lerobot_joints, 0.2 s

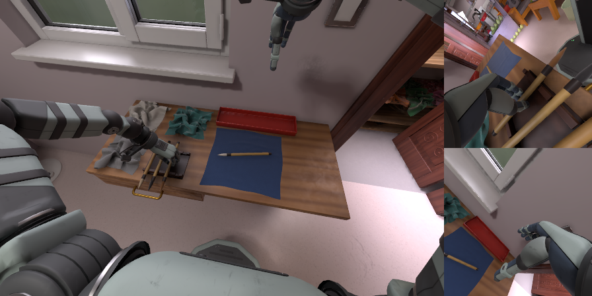R joints 152 2 60 70 72 -33 -23, 527 -31 1219, 0 0 -100, 100 0 0, 81, tips 13 -10 103, 18 89 104, 3 90 105, -11 90 102. L joints 128 51 14 104 11 -36 -123, 419 271 824, 0 0 -100, 0 100 0, 5, tips 13 -29 105, 18 -46 106, 4 -48 105, -11 -47 103. Torso joints 687. Base. Head 10 55. Camera 125 14 1410, 56 10 -82, 17 -98 0
{"right_j1.pos": 151.7, "right_j2.pos": 2.0, "right_j3.pos": 60.5, "right_j4.pos": 69.8, "right_j5.pos": 71.7, "right_j6.pos": -32.7, "right_j7.pos": -23.4, "right_grip.pos": 100, "right_thumb_x.pos": 12.5, "right_thumb_y.pos": -10.3, "right_thumb_z.pos": 103.3, "right_index_x.pos": 17.8, "right_index_y.pos": 89.0, "right_index_z.pos": 104.3, "right_middle_x.pos": 3.3, "right_middle_y.pos": 89.6, "right_middle_z.pos": 105.3, "right_ring_x.pos": -10.6, "right_ring_y.pos": 89.9, "right_ring_z.pos": 102.2, "left_j1.pos": 128.2, "left_j2.pos": 50.5, "left_j3.pos": 14.0, "left_j4.pos": 104.4, "left_j5.pos": 10.8, "left_j6.pos": -36.5, "left_j7.pos": -123.0, "left_grip.pos": 6, "left_thumb_x.pos": 12.9, "left_thumb_y.pos": -29.3, "left_thumb_z.pos": 105.1, "left_index_x.pos": 18.0, "left_index_y.pos": -46.3, "left_index_z.pos": 105.7, "left_middle_x.pos": 3.7, "left_middle_y.pos": -47.7, "left_middle_z.pos": 105.2, "left_ring_x.pos": -10.9, "left_ring_y.pos": -47.5, "left_ring_z.pos": 102.9, "t1.pos": 687.4, "forward.pos": 0.0, "left.pos": 0.0, "turn_left.pos": 0.0, "pan.pos": 10.0, "tilt.pos": 55.1}

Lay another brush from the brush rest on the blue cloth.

{"right_j1.pos": 151.7, "right_j2.pos": 2.1, "right_j3.pos": 60.5, "right_j4.pos": 69.9, "right_j5.pos": 71.7, "right_j6.pos": -32.7, "right_j7.pos": -23.4, "right_grip.pos": 100, "right_thumb_x.pos": 12.5, "right_thumb_y.pos": -10.3, "right_thumb_z.pos": 103.3, "right_index_x.pos": 17.8, "right_index_y.pos": 89.0, "right_index_z.pos": 104.3, "right_middle_x.pos": 3.3, "right_middle_y.pos": 89.6, "right_middle_z.pos": 105.3, "right_ring_x.pos": -10.6, "right_ring_y.pos": 89.9, "right_ring_z.pos": 102.2, "left_j1.pos": 129.9, "left_j2.pos": 50.6, "left_j3.pos": 13.6, "left_j4.pos": 105.0, "left_j5.pos": 11.5, "left_j6.pos": -37.0, "left_j7.pos": -122.5, "left_grip.pos": 0, "left_thumb_x.pos": 13.0, "left_thumb_y.pos": -39.8, "left_thumb_z.pos": 102.1, "left_index_x.pos": 17.4, "left_index_y.pos": -40.1, "left_index_z.pos": 103.4, "left_middle_x.pos": 3.8, "left_middle_y.pos": -45.9, "left_middle_z.pos": 104.5, "left_ring_x.pos": -10.2, "left_ring_y.pos": -44.7, "left_ring_z.pos": 102.2, "t1.pos": 687.5, "forward.pos": 0.0, "left.pos": 0.0, "turn_left.pos": 0.0, "pan.pos": 10.1, "tilt.pos": 55.0}
